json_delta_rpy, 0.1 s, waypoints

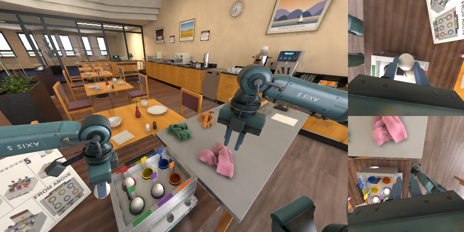R 322 -305 314, -1 0 -100, -84 -54 1, 22. L 387 114 209, -4 20 -98, 98 20 1, 41. Base. Camera 115 -30 582, 82 -29 -49, -33 -94 0

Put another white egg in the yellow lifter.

{"right": {"position": {"x": 0.2, "y": 0.3, "z": 0.2}}, "left": {"position": {"x": 33.6, "y": -70.6, "z": 11.6}, "rotation": {"roll": 0.1, "pitch": 0.0, "yaw": -41.6}, "grip": 0.35}, "base": {"forward": 0.3, "left": -0.3, "turn_left": 0.0}}
